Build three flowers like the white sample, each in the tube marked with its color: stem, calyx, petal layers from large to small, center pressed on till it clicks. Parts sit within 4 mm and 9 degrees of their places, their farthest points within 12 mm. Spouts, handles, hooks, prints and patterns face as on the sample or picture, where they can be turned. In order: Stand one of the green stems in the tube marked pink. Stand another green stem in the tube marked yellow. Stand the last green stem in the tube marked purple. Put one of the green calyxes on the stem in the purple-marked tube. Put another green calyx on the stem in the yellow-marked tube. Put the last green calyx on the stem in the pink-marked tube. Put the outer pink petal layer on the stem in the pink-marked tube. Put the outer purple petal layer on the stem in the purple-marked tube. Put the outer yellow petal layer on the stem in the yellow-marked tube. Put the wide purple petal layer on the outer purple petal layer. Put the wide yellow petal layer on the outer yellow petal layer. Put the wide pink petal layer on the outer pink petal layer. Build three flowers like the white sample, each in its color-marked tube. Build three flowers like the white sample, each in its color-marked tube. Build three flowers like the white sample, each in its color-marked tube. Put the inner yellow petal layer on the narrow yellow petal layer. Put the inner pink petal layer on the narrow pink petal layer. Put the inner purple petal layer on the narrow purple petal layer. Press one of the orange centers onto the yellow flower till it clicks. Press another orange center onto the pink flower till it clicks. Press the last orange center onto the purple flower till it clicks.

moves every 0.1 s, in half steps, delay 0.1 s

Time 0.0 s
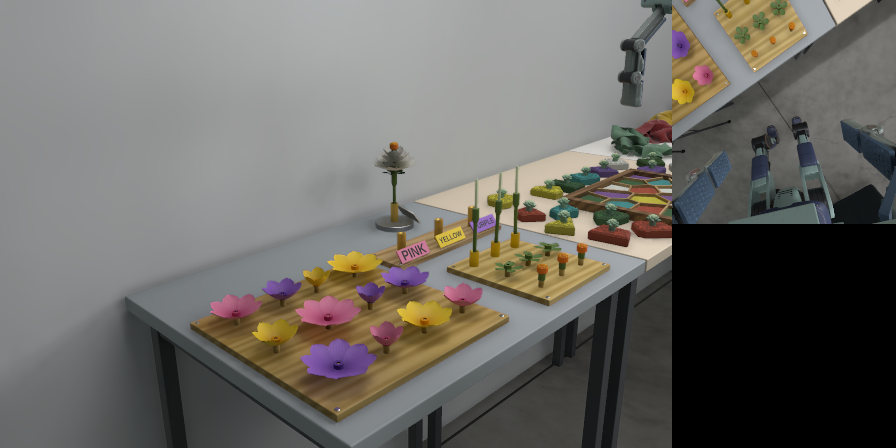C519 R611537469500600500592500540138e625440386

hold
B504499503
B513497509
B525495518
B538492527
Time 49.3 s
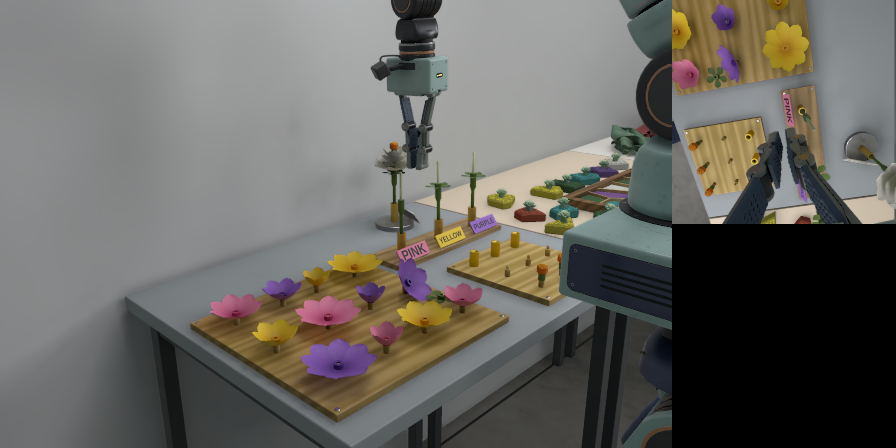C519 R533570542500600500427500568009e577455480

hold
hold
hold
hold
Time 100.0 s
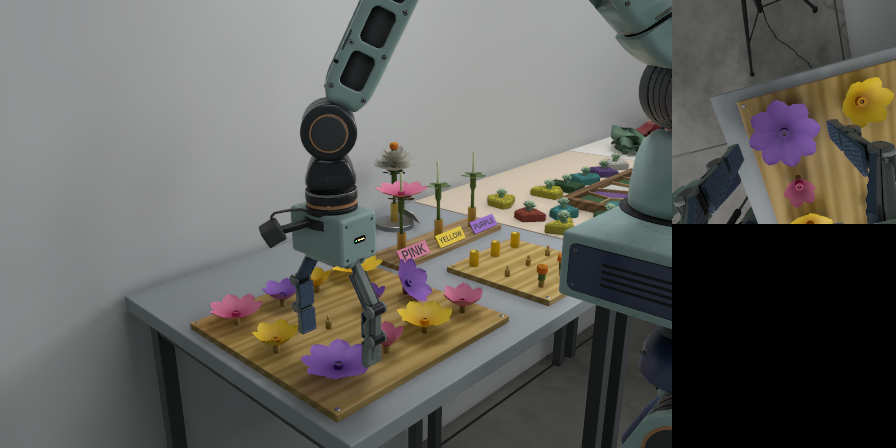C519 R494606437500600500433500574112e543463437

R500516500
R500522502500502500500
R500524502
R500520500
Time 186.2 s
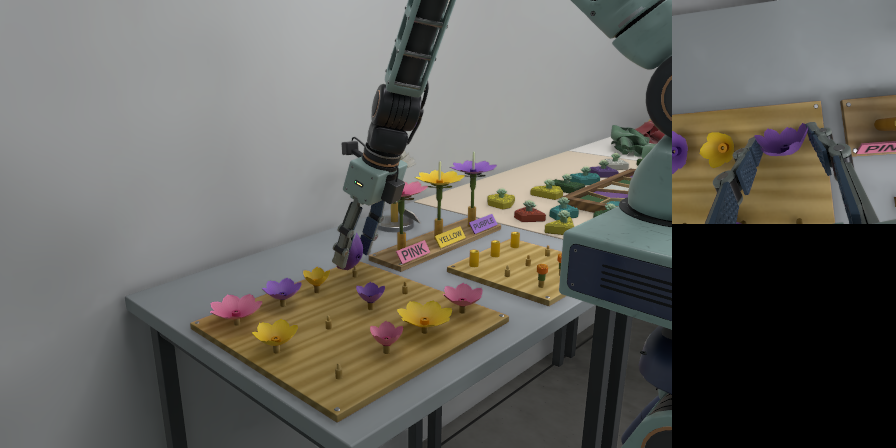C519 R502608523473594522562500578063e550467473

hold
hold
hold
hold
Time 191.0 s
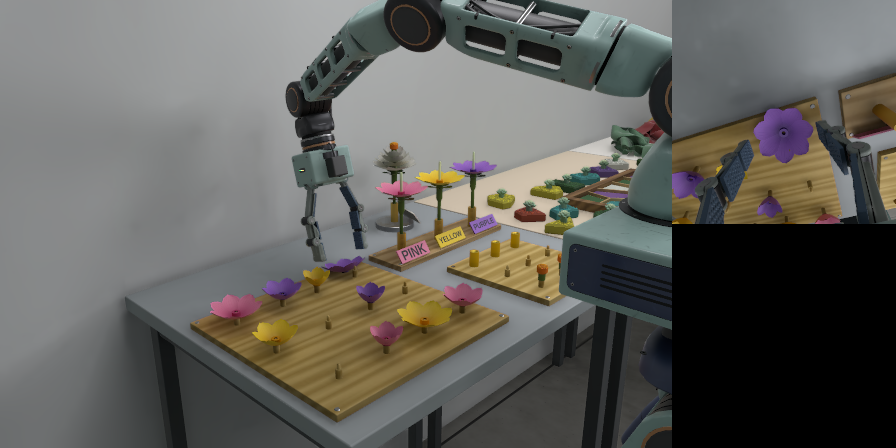C519 R496610530517595475578503563088e529505482

R503522495
R502514498
hold
R500500500
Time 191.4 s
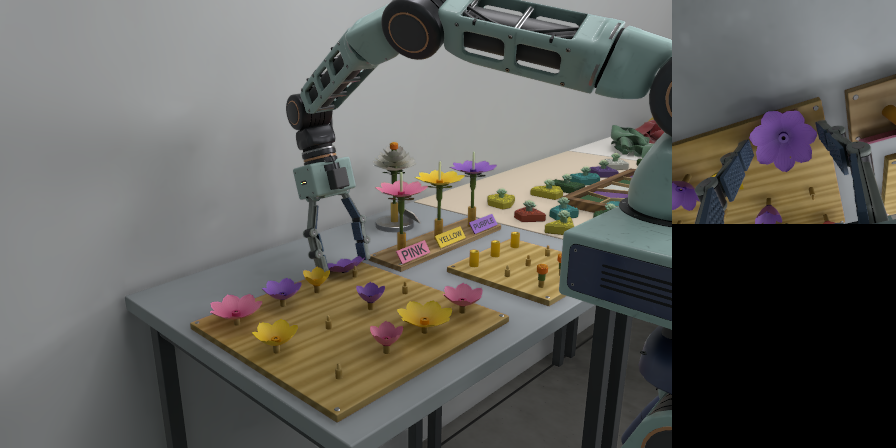C519 R497614529518595475578502563088e529507482

hold
R500500500500500500487
R500500500
R500498500
hold
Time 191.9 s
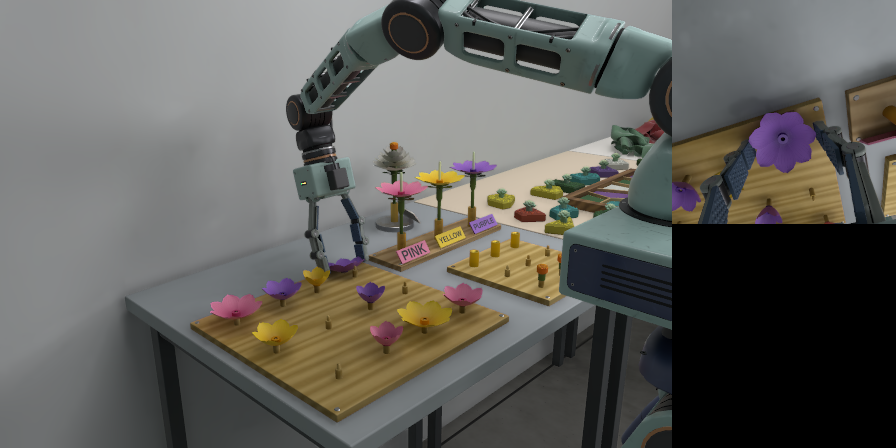C519 R497614529518595475578502563077e529507482

hold
hold
hold
hold
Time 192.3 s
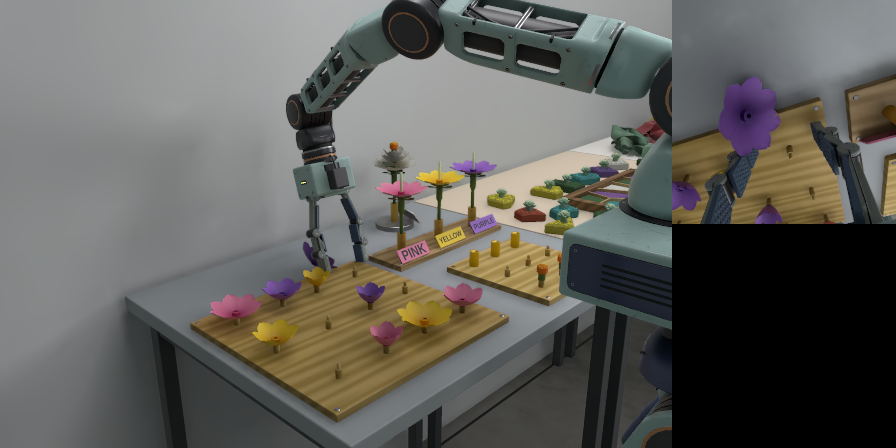C519 R496614529518595475578502563075e529507482

hold
hold
hold
hold
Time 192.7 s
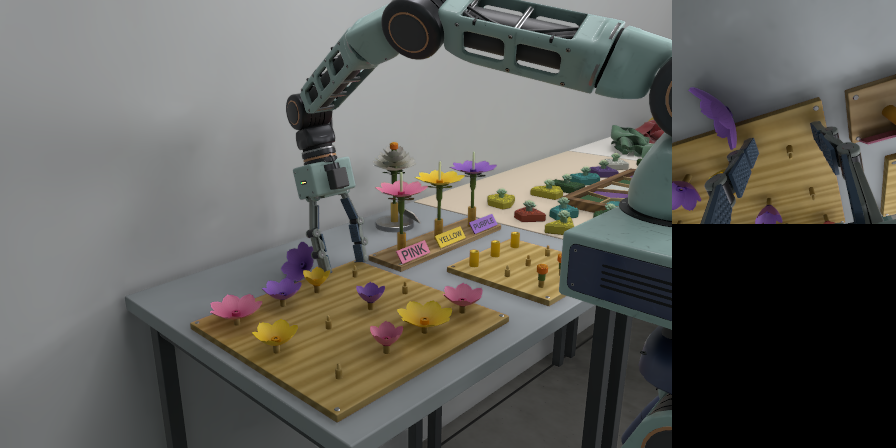C519 R496614529518595475578502563075e529507482

hold
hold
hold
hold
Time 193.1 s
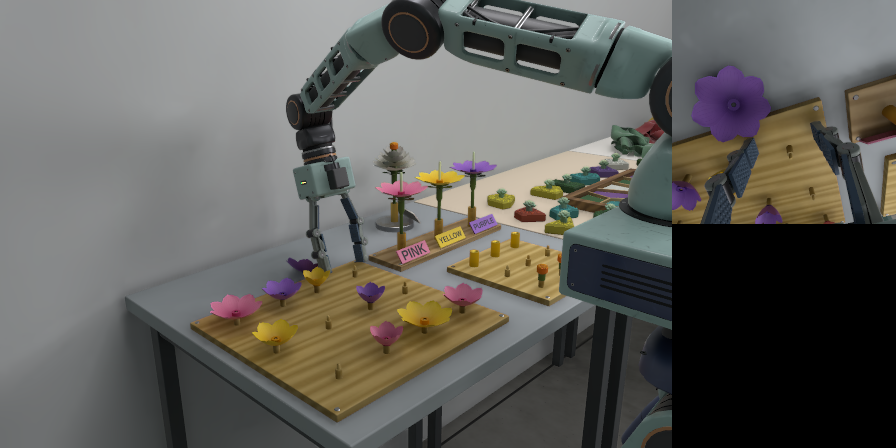C519 R496614529518595475578502563075e529507482

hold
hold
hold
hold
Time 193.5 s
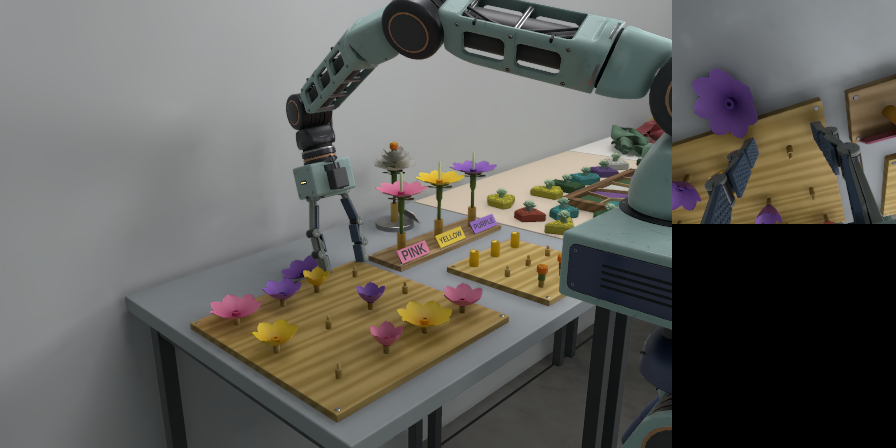C519 R496614529518595475578502563075e529507482

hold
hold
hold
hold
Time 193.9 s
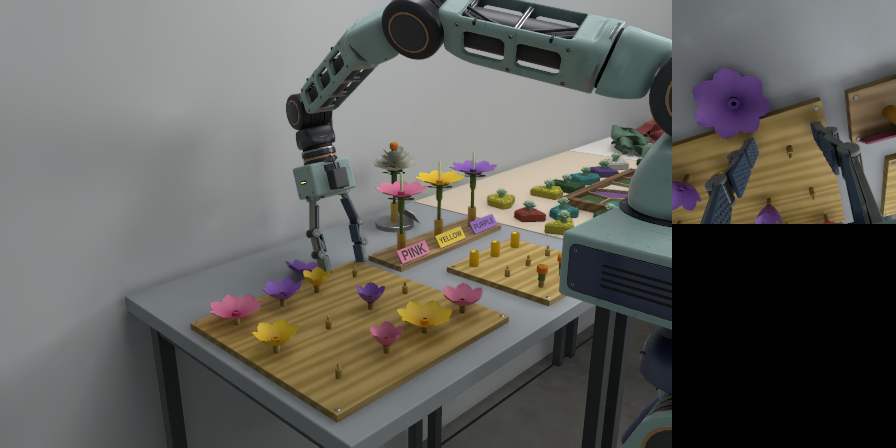C519 R496614529518595475578502563075e529507482

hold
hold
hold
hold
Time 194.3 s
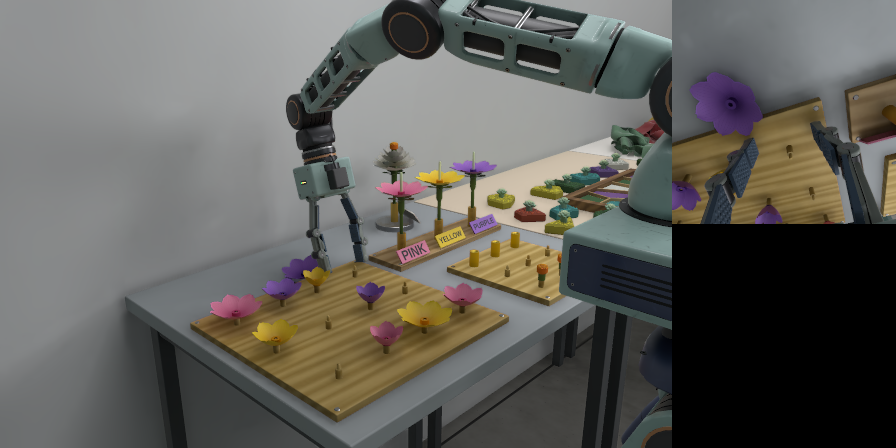C519 R496614529518595475578502563075e529507482

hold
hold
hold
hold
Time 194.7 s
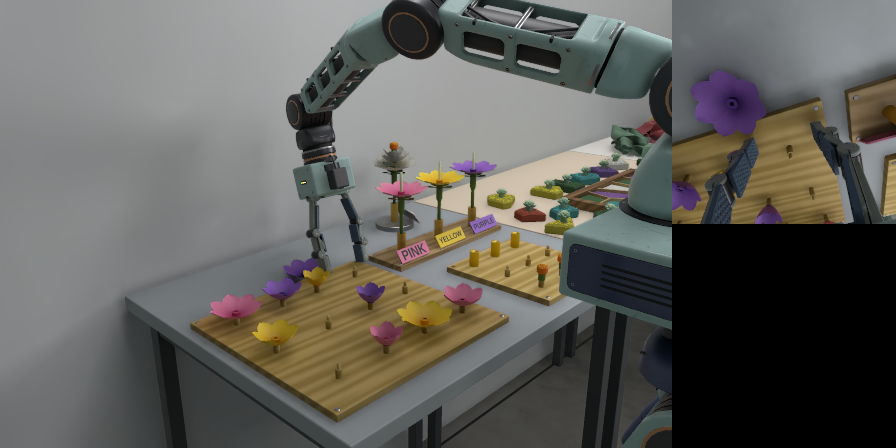C519 R496614529518595475578502563075e529507482

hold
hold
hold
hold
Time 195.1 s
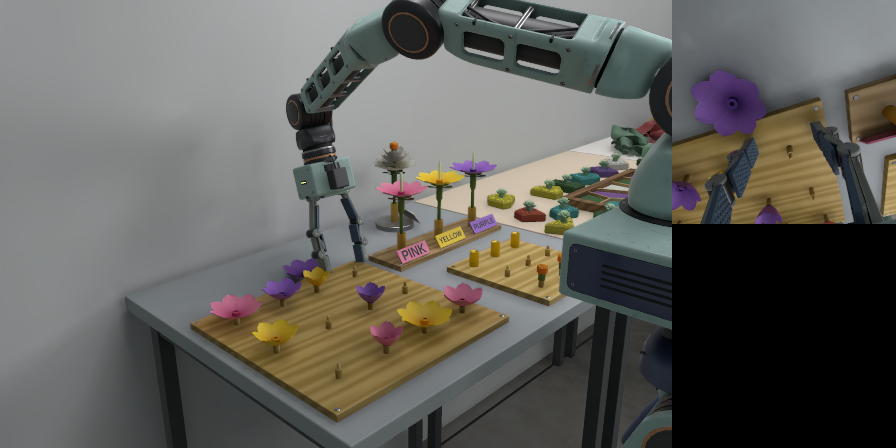C519 R496614529518595475578502563075e529507482

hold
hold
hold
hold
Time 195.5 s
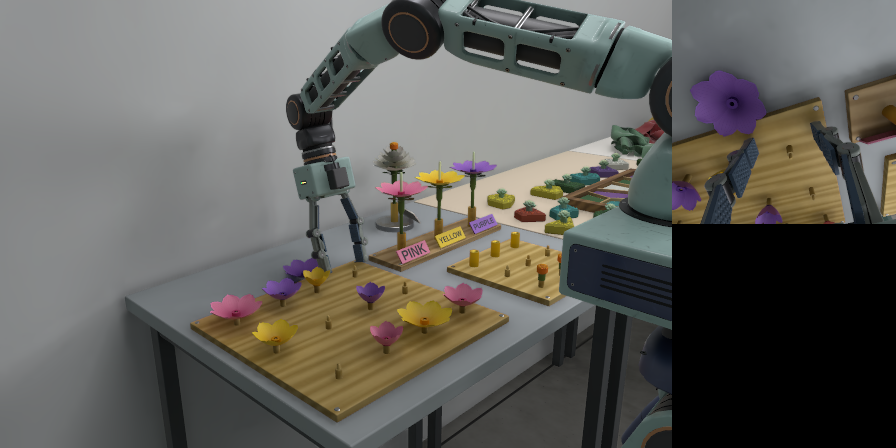C519 R496614529518595475578502563075e529507482

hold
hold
R496486501502500502512e496490486
R486472502507498505500
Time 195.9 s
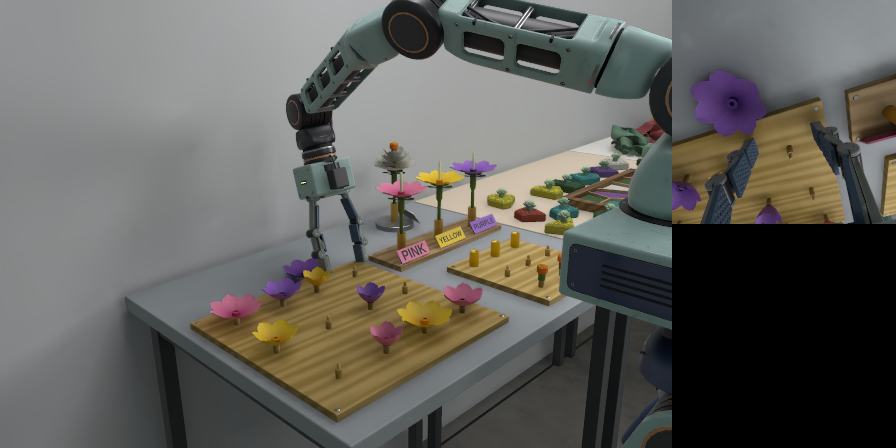C519 R496614529518595475578502563075e528506481

R468474504515498510500
R452484506520496515500
R443494510525496517500
R443498510524496515500
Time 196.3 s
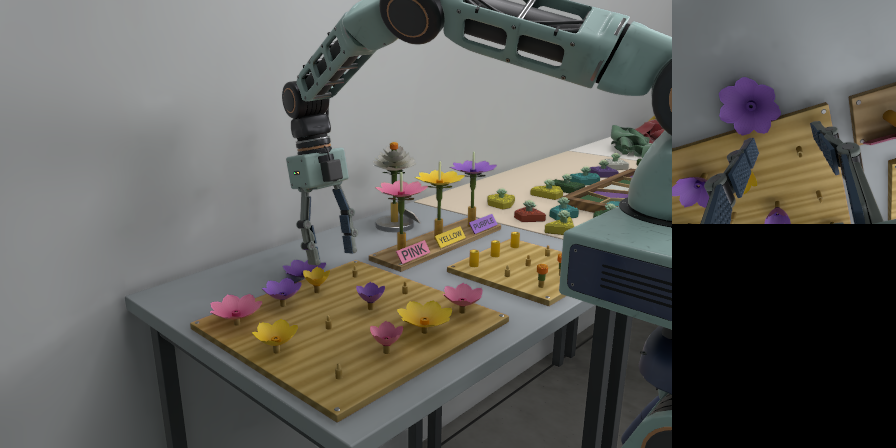C519 R490609529511598485577502564077e527501476

R448500507520498513500
R462500505514498510500
R478500505
R492500501
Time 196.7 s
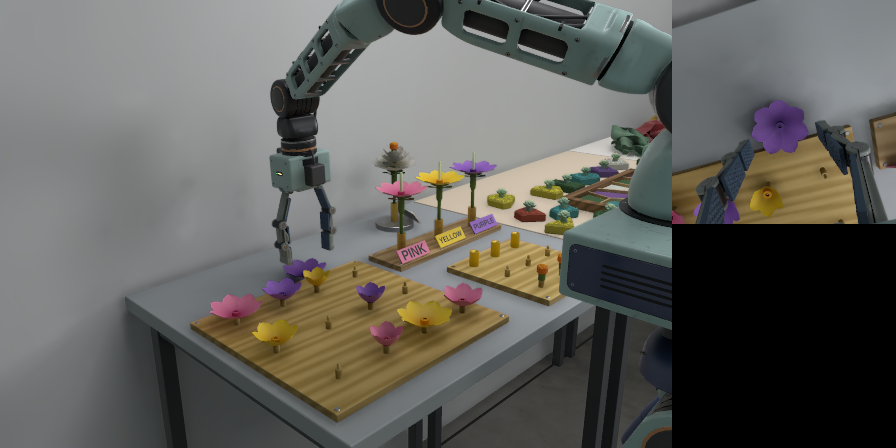C519 R479609531501600499575500566087e526498470

hold
hold
R500510498
R498522498
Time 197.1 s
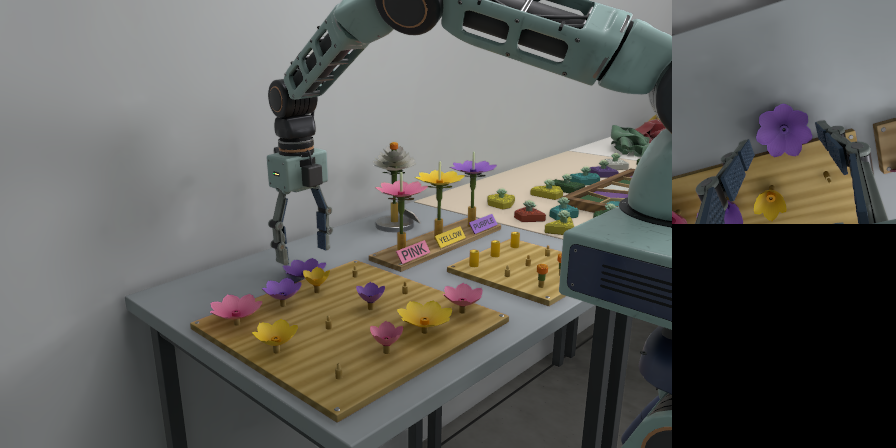C519 R478609531500600500575500566087e525498469

R498532498
R500536500
R500530500
R500520500
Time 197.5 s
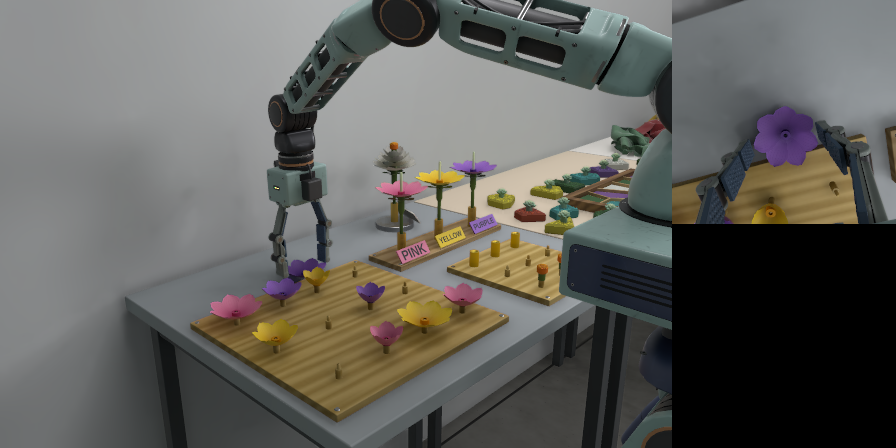C519 R478617531501600500575500566087e524503471

hold
R500502500
hold
hold
R500486500500502500475
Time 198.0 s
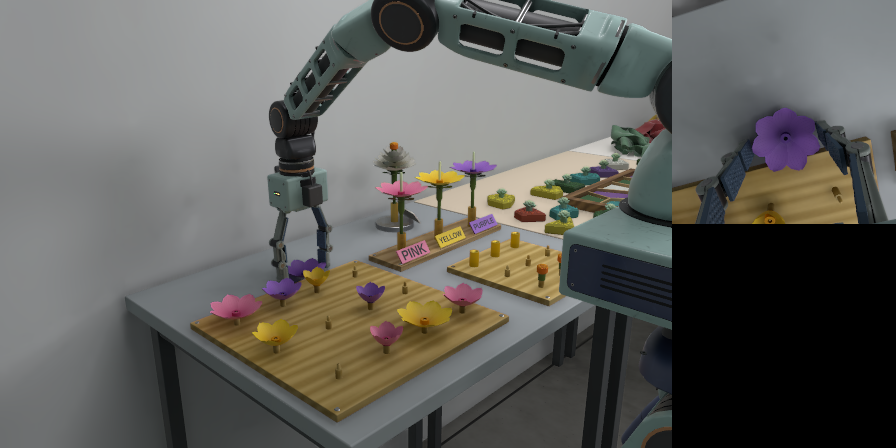C519 R478618531500600500575500566087e524504471

R500470500
R500466500
R502472500
R500478500
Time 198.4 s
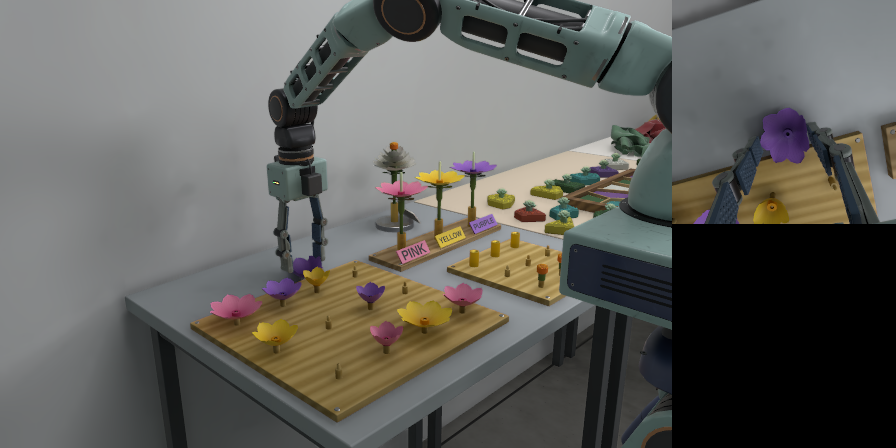C519 R478612531500600500576500565062e525499470

R500484500
hold
R500498500
hold
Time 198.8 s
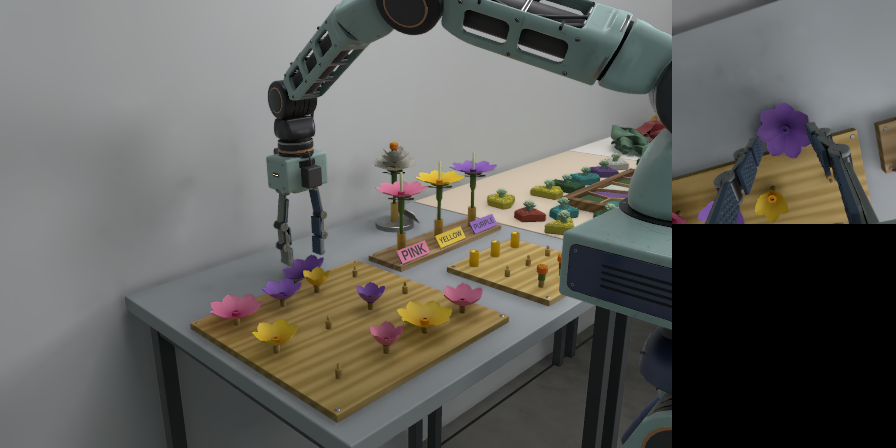C519 R478610531500600500576500565062e525498470

hold
hold
hold
hold
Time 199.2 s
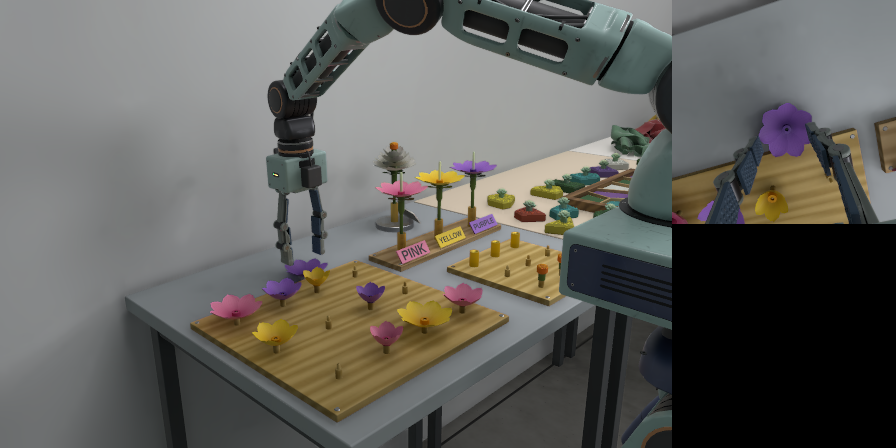C519 R478610531500600500576500565062e525498470

hold
hold
hold
hold
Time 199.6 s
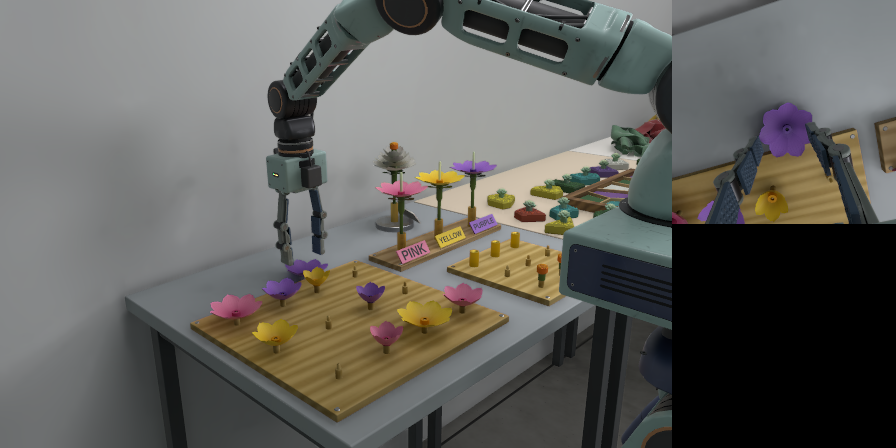C519 R478610531500600500576500565062e525498470

hold
hold
hold
hold
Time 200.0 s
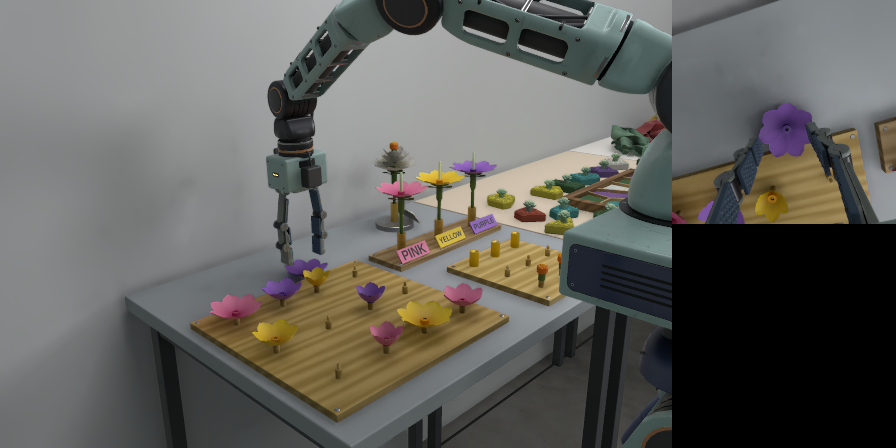C519 R478610531500600500576500565062e525498470

hold
hold
hold
hold
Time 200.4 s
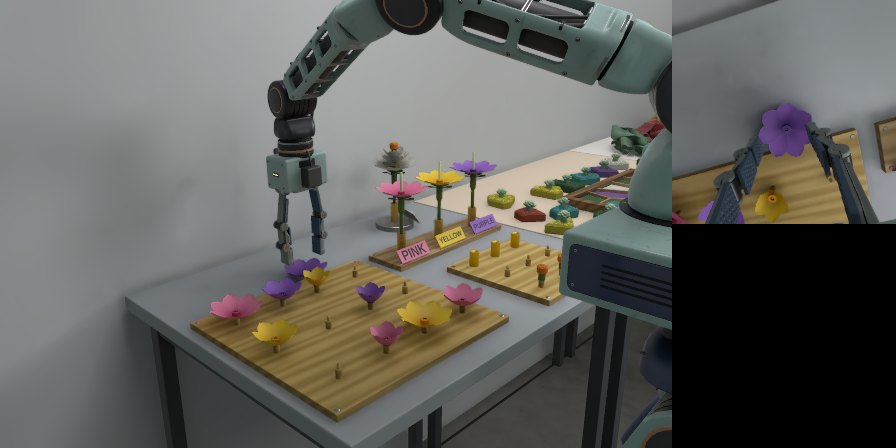C519 R478610531500600500576500565062e525498470

R500500500500500500524
hold
hold
hold
hold
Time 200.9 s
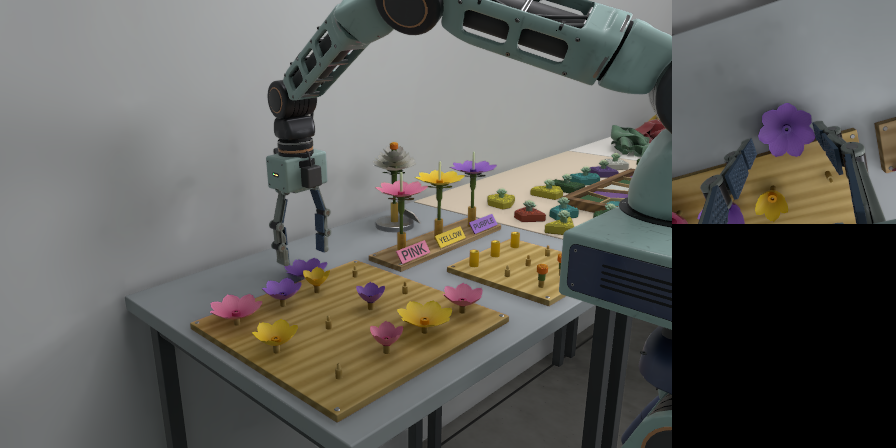C519 R478610531500600500576500565086e525498470

hold
R500504500500502500500
R502510502500506500500
R503518504500506500500
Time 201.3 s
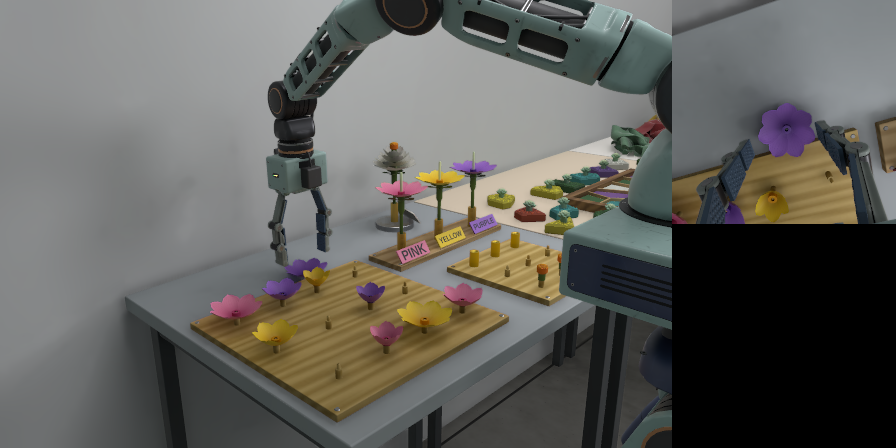C519 R478611531500600500577500564086e525499470

R503524504500504500500
R502526500e494516497
R500526500
R500522500
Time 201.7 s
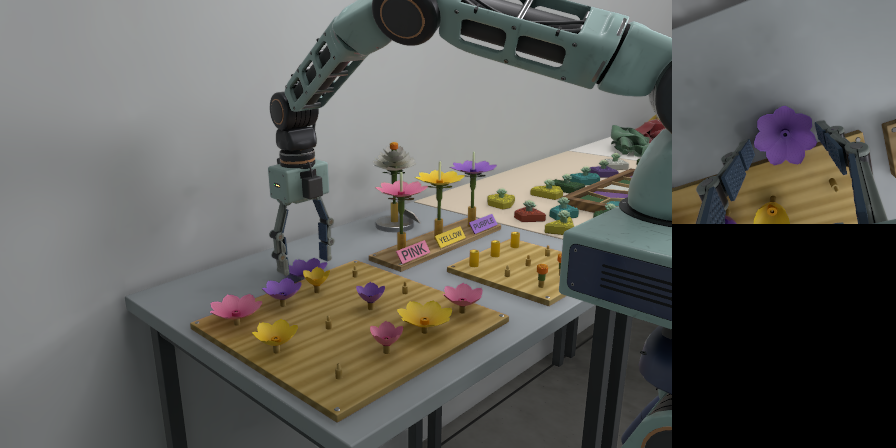C519 R478616531500600500578500562086e524503470

R500516500
R500508500
hold
hold
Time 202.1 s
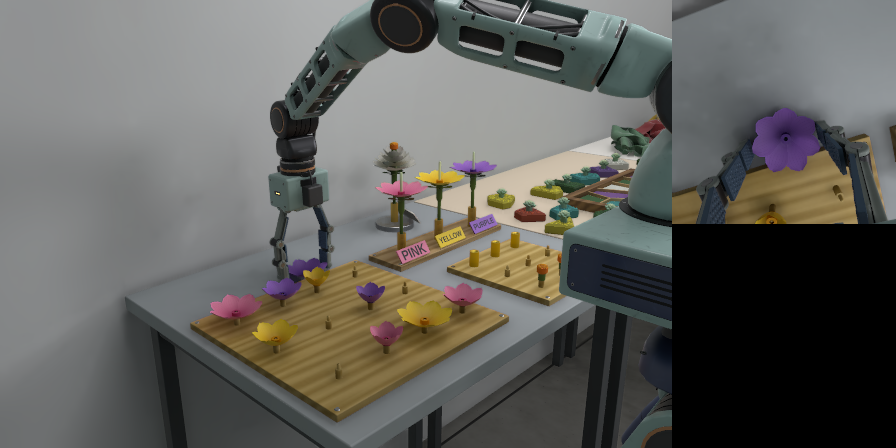C519 R478618531500600500578500562086e524504471

R500494500500500500475
R500488500
R500480500
R500474500
R500470500
